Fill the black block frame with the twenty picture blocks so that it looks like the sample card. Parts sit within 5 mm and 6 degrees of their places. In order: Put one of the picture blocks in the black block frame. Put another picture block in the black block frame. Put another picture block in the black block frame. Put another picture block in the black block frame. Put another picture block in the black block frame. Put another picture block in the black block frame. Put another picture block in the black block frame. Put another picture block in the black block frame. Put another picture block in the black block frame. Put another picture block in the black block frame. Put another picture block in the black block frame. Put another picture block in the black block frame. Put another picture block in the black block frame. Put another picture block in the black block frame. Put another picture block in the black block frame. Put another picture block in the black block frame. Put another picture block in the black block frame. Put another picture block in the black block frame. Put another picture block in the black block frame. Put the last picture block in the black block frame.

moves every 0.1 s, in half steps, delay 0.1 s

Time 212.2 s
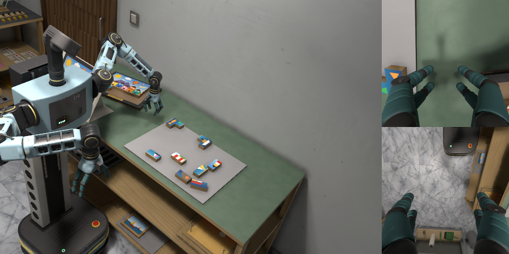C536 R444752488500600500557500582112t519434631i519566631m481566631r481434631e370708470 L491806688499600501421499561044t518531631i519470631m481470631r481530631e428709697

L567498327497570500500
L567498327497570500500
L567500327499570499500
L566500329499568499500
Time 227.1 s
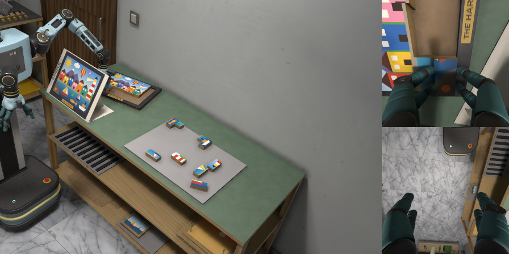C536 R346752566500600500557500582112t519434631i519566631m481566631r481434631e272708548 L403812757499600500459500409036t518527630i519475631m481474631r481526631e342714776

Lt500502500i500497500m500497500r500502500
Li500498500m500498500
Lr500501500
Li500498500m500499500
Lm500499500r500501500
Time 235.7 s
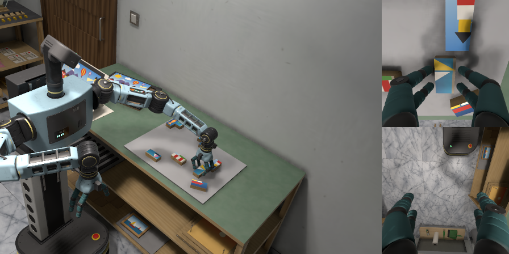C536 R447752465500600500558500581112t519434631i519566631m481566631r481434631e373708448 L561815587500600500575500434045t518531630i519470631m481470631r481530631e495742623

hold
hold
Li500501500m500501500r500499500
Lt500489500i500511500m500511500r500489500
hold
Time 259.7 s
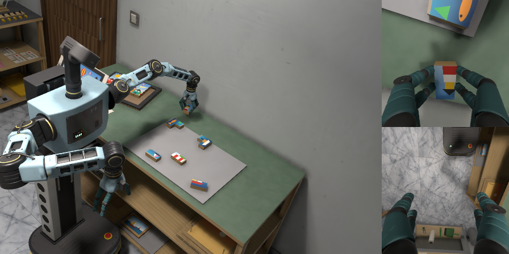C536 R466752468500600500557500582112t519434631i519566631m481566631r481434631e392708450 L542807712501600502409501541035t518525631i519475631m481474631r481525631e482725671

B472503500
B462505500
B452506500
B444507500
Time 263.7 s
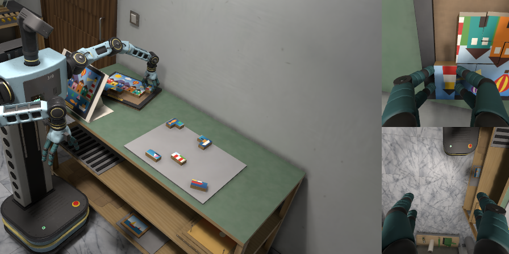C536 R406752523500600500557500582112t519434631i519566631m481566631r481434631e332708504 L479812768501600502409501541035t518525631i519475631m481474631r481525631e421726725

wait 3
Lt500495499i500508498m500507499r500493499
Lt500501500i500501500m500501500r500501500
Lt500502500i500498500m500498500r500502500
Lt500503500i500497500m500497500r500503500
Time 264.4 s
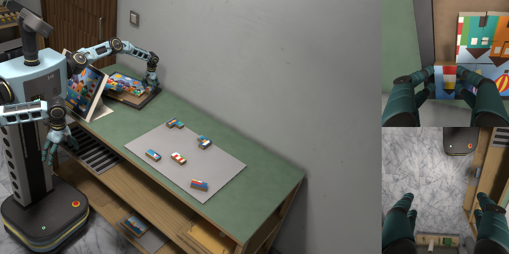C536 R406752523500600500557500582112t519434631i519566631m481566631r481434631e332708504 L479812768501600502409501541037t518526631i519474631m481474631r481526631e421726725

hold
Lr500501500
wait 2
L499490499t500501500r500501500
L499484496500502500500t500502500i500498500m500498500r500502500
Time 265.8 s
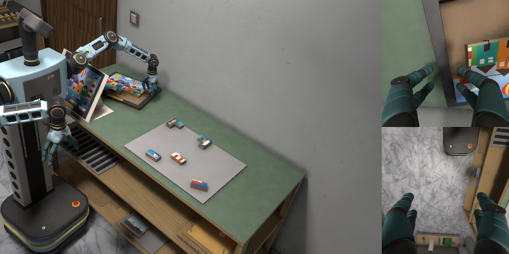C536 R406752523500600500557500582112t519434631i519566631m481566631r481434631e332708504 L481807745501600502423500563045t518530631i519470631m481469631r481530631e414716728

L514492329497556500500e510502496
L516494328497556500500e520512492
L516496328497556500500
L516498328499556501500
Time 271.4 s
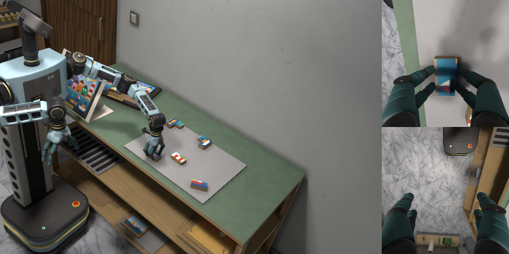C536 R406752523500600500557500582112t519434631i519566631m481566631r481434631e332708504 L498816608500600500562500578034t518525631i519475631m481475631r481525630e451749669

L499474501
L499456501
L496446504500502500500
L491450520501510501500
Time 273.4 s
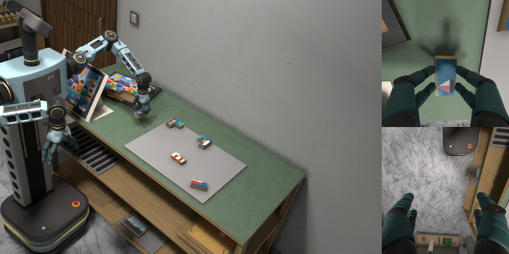C536 R406752523500600500557500582112t519434631i519566631m481566631r481434631e332708504 L470804692500600500563500423034t518525631i519475631m481475631r481525630e410714729

L442502674500608500500e409462517
L442502674500606500500e416476513
L442504671501606499500e425490511
L445506657503598500500e439500508
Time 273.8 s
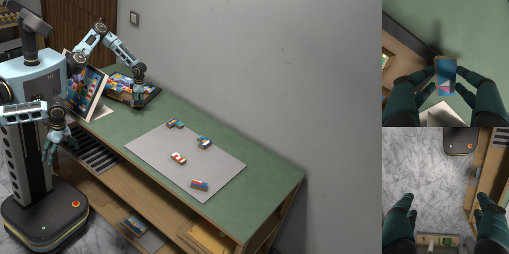C536 R406752523500600500557500582112t519434631i519566631m481566631r481434631e332708504 L461805719500600499511499401034t518525631i519475631m481475631r481525630e396709732

L451506637503586500500
L462506605503566500500
L473508576501548501500
L483506543
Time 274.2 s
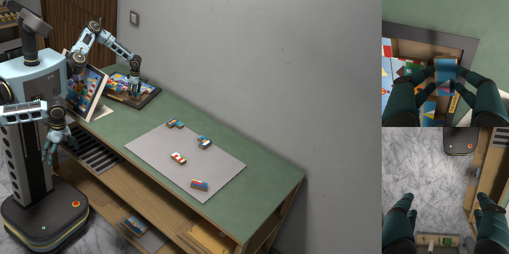C536 R406752523500600500557500582112t519434631i519566631m481566631r481434631e332708505 L454806740500600500467500406034t518525631i519475631m481475631r481525630e389710733

L491502522500514500500
hold
L496498501501502499500
hold
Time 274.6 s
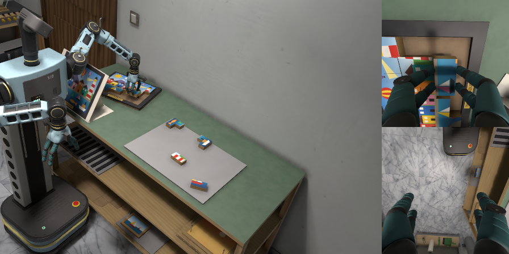C536 R406752523500600500557500582112t519434631i519566631m481566631r481434631e332708505 L453807744500600500459500409034t518525631i519475631m481475631r481525630e389711733

hold
hold
hold
hold
L499498499
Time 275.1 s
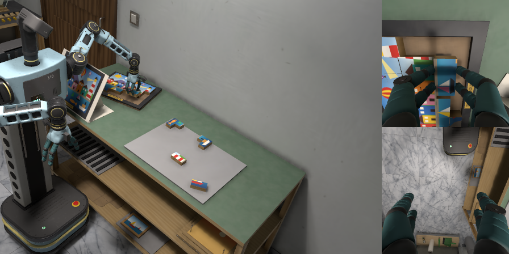C536 R406752523500600500557500582112t519434631i519566631m481566631r481434631e332708505 L453807744500600500458500409034t518525631i519475631m481475631r481525630e389711733

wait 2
L497500497
L497504497
L496508496
L496512498
L497514500
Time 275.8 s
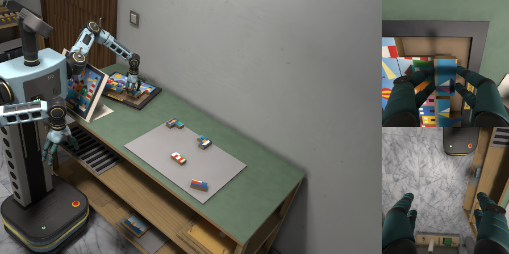C536 R406752523500600500557500582112t519434631i519566631m481566631r481434631e332708505 L453808743500600500458500409034t518525631i519475631m481475631r481525630e389711733

L497514500
L497514500
L497514500
L500510503
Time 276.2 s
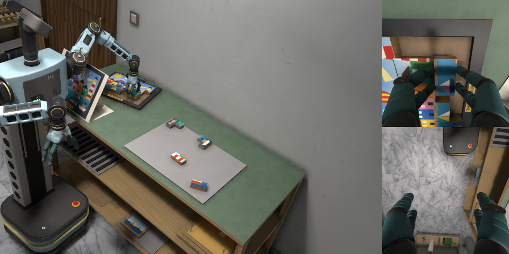C536 R406752523500600500557500582112t519434631i519566631m481566631r481434631e332708505 L453810743500600500458500409034t518525631i519475631m481475631r481525630e391712733

L501504507
L503500509
L501500507
Lt500492498i500512497m500512497r500488498
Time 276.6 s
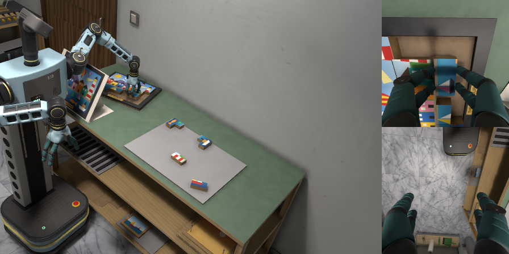C536 R406752523500600500557500582112t519434631i519566631m481566631r481434631e332708505 L453812745500600500458500409034t518525631i519475631m481475631r481525630e391712733

L499498501500500500500t500497499i500505499m500504499r500496499
L497498500t500501500i500499500m500499500r500501500
Lt500503500i500497500m500497500r500503500
hold
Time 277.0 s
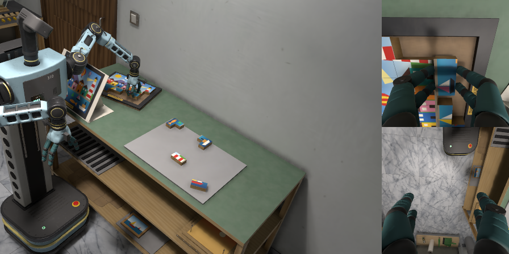C536 R406752523500600500557500582112t519434631i519566631m481566631r481434631e332708505 L453812745500600500458500409038t518527631i519473631m481473631r481527631e392712733

hold
Lt500501500i500499500m500499500
Li500499500
Lm500499500
hold
Lr500501500
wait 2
L499492499
L500484497t500502500i500498500m500498500r500501500
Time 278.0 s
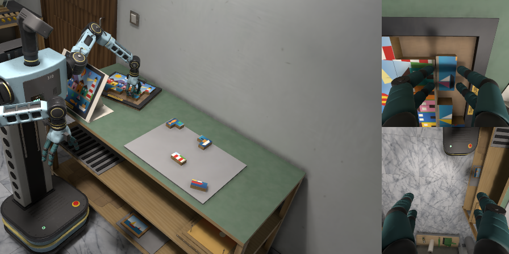C536 R406752523500600500557500582112t519434631i519566631m481566631r481434631e332708505 L453812745500600500458500409042t518529631i519471631m481471631r481529631e392712733

L505480485
L514478468500498500500m500499500r500501500
L530480439500496500500
L545482411e528504498
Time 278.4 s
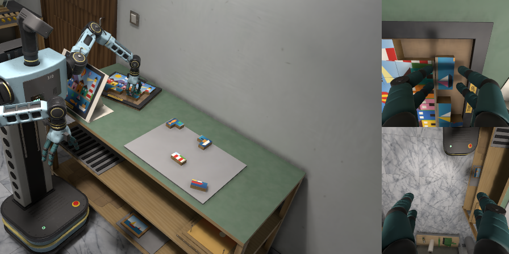C536 R406752523500600500557500582112t519434631i519566631m481566631r481434631e332708505 L455809742500600500459500409045t518530631i519470631m481470631r481530631e392711733

L558486384500494500500
L569486366500494500500
L572490355499492499500
L575492349499492499500
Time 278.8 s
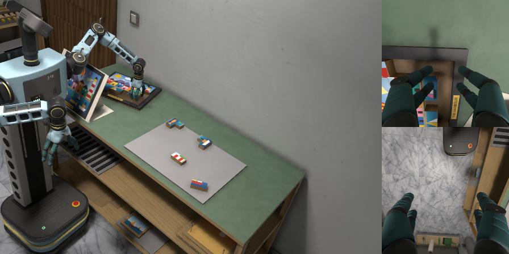C536 R406752523500600500557500582112t519434631i519566631m481566631r481434631e332708505 L466807722500600501462500407045t518531631i519469631m481470631r481530631e401713732

L576494348499492499500
L576496348499492499500
L576498348499492499500
L575498346499492499500
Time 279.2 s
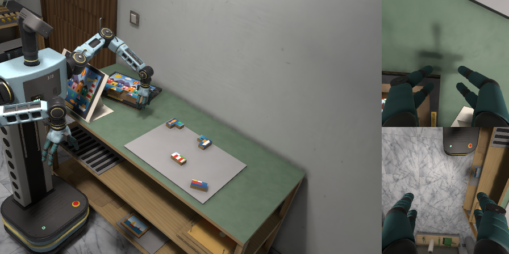C536 R406752523500600500557500582112t519434631i519566631m481566631r481434631e332708505 L477806701500600500466500406045t518531631i519469631m481470631r481530631e415719728

L575498346499492499500
L575498346
L576500348499494499500
L576500348500492497500e597562399
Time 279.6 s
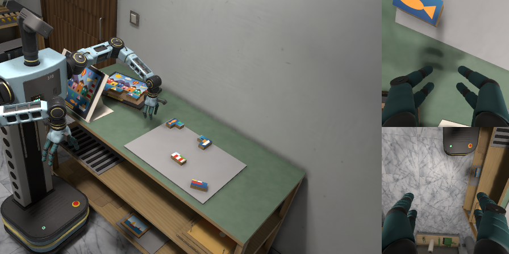C536 R406752523500600500557500582112t519434631i519566631m481566631r481434631e332708505 L489806678499600500470500405045t518531631i519469631m481470631r481530631e431730718

L576502348501492499500e591558384
L578500346500492497500e586548369
L576502348500494497500
L575504349500492497500
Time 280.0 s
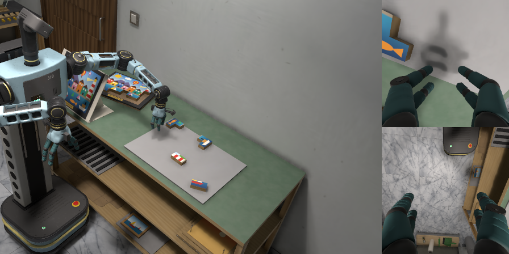C536 R406752523500600500557500582112t519434631i519566631m481566631r481434631e332707504 L502807654499600500474500403045t518531631i519469631m481470631r481530631e445739699

L567504362
L560506377500494497500
L545506408
L533506436
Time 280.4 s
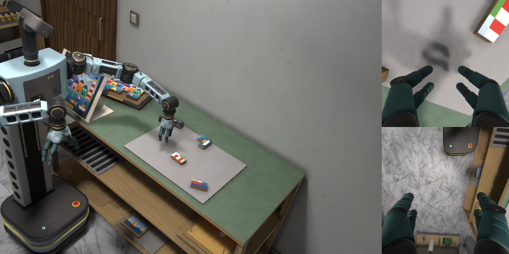C536 R406752523500600500557500582112t519434631i519566631m481566631r481434631e332707504 L514808631498600500478499402045t518531631i519469631m481470631r481530631e452742675

L518504464
hold
hold
hold
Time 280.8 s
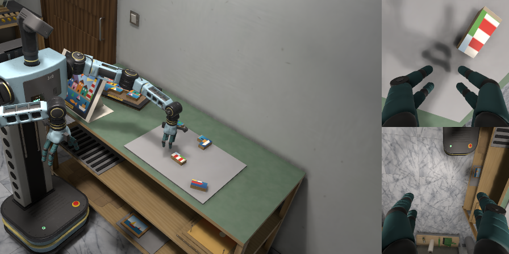C536 R406752523500600500557500582112t519434631i519566631m481566631r481434631e332707504 L516809626499600500478500402045t518531631i519469631m481470631r481530631e453742668

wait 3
L497498503
hold
L498498504
hold
L497498503
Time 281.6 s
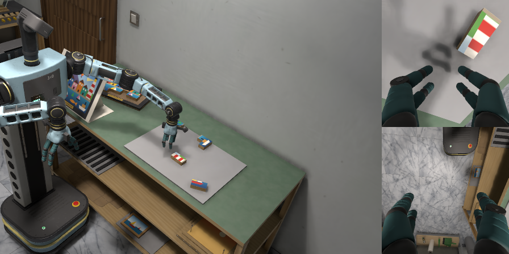C536 R406752523500600500557500582112t519434631i519566631m481566631r481434631e332707504 L517809627500600500478500402045t518531631i519469631m481470631r481530631e453742668

hold
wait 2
B502499500
B508497500
B516493500
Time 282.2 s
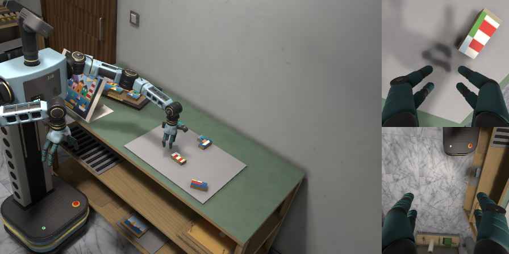C536 R406752523500600500557500582112t519434631i519566631m481566631r481434631e333707503 L517809627500600500478500402045t518531631i519469631m481470631r481530631e454742667

B525489499
B534486499
L499500496 B541484499
B546481499
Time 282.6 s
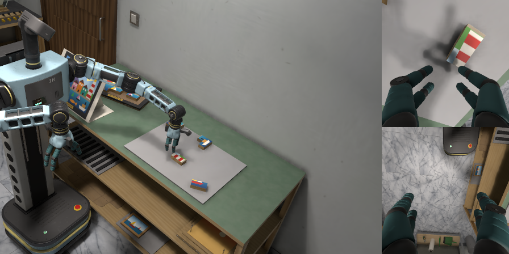C536 R412752512500600500557500582112t519434631i519566631m481566631r481434631e340707491 L524809615500600500478500403045t518531631i519469631m481470631r481530631e461742654

B550479498
B554478498
B555477498
B555477499
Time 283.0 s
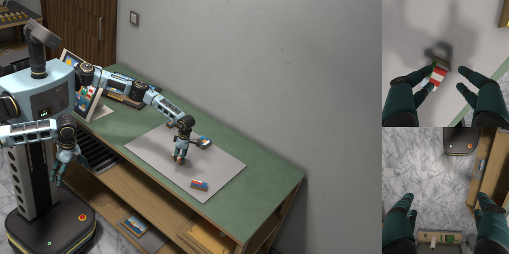C536 R425752492500600500557500582112t519434631i519566631m481566631r481434631e352707471 L536809595500600500477500403045t518531631i519469631m481470631r481530631e474742634

B553478499
B550480499
B545481499
B540484499
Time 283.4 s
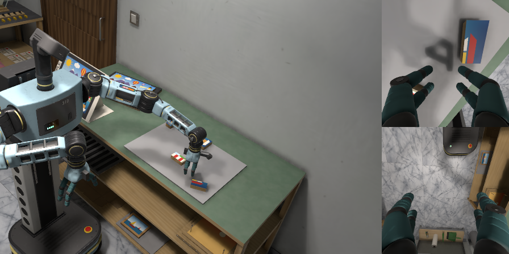C536 R437752471500600500557500582112t519434631i519566631m481566631r481434631e364707452 L549809574500600500477500403045t518531631i519469631m481470631r481530631e487742615

B533487499
B525490499
B516493499
hold
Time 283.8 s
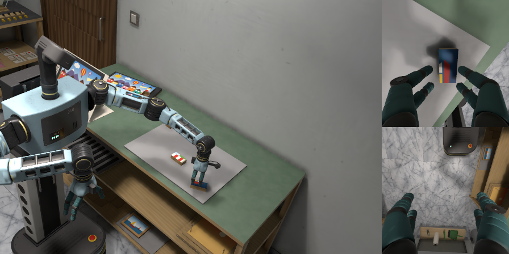C536 R444752460500600500558500582112t519434631i519566631m481566631r481434631e370707442 L557809562500600500477500403045t518531631i519469631m481470631r481530631e493742605

hold
hold
hold
hold
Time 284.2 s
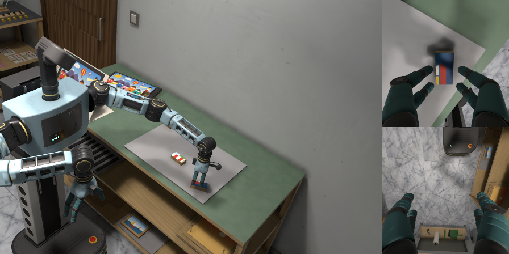C536 R444752460500600500558500582112t519434631i519566631m481566631r481434631e370707442 L557809562500600500477500403045t518531631i519469631m481470631r481530631e494742604

hold
hold
hold
hold
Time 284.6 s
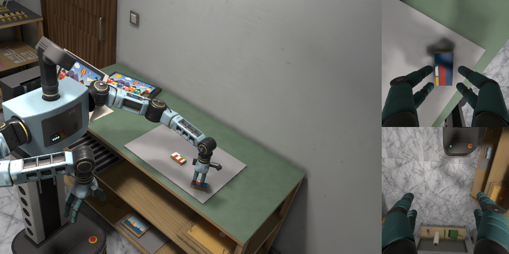C536 R444752459500600500558500582112t519434631i519566631m481566631r481434631e370707442 L557809562500600500476500403045t518531631i519469631m481470631r481530631e494742604

hold
hold
hold
L499502501
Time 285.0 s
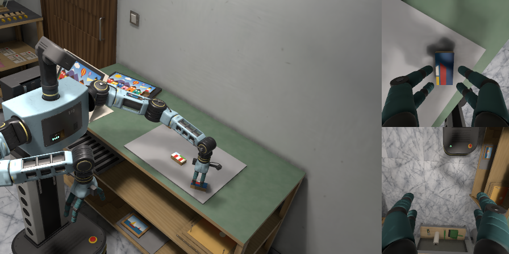C536 R444752459500600500558500582112t519434631i519566631m481566631r481434631e370707442 L557809562500600500477500403045t518531631i519469631m481470631r481530631e494742604

L501506501
L503510503
L504512501
L504512501
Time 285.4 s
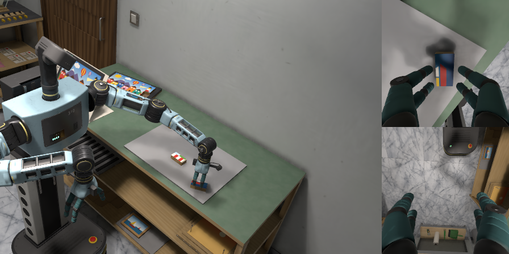C536 R444752459500600500558500582112t519434631i519566631m481566631r481434631e370707442 L558810562500600500477500403045t518531631i519469631m481470631r481530631e493743602

L501512501
L499512501
L497514503
L496514501
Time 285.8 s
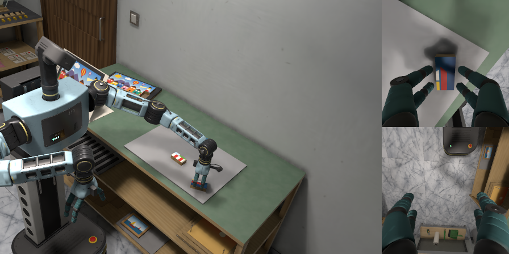C536 R444752459500600500558500582112t519434631i519566631m481566631r481434631e370707442 L558813562500600500477500403045t518531631i519469631m481470631r481530631e493744601

L497514500
L497514500
L497510500
hold
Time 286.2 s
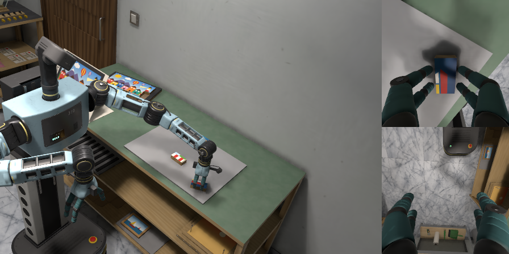C536 R444752459500600500558500582112t519434631i519566631m481566631r481434631e370707442 L558815562500600500476500403045t518531631i519469631m481470631r481530631e493745600

hold
Lt500498500i500502500m500502500r500498500
Lt500491500i500509500m500508500r500492500
Lt500496499i500506499m500506499r500494499
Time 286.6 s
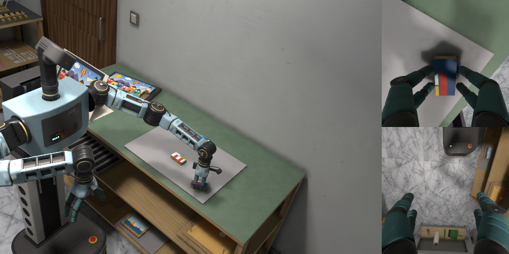C536 R444752459500600500558500582112t519434631i519566631m481566631r481434631e370707442 L558816562500600500476500403041t518528631i519471631m481472631r481528631e493745599

Lt500495500i500505500m500505500r500495500
Lt500498499i500504499
Lt500494499i500510498m500509498r500491498
Lt500490498i500516496m500515496r500485496
Lt500490498
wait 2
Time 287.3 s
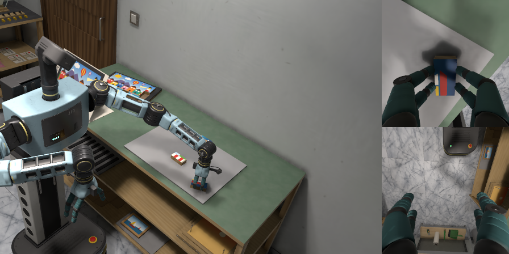C536 R444752459500600500558500582112t519434631i519566631m481566631r481434631e370707442 L558816562500600500477500403035t518525631i519474631m481474631r481525631e493745599

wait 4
L494486500
L494472500
L496454501
L496444504
L489448514
